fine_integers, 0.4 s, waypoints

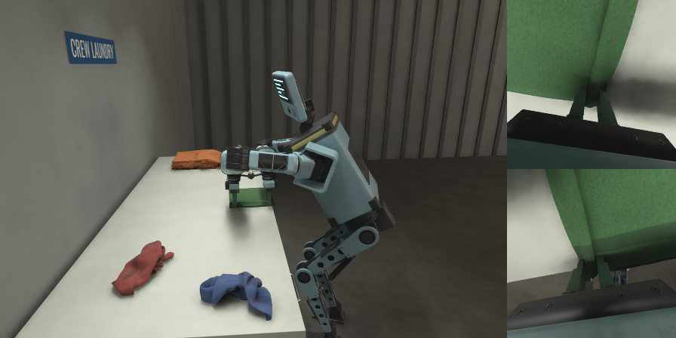R 304 118 818, 0 1 -100, 35 -94 -1, 20. L 464 177 819, 1 0 -100, -35 94 0, 20. Base. Camera -100 1679 1489, 28 -91 -29, -96 -29 -2
30379,11809,81850,-30787,-5561,-15,2046,46412,17739,81864,-5630,30834,-21,2018,0,0,0

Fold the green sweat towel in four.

30551,11346,81500,-30812,-5573,-20,1383,46576,17262,81520,-5651,30865,-32,1347,-1,1,0
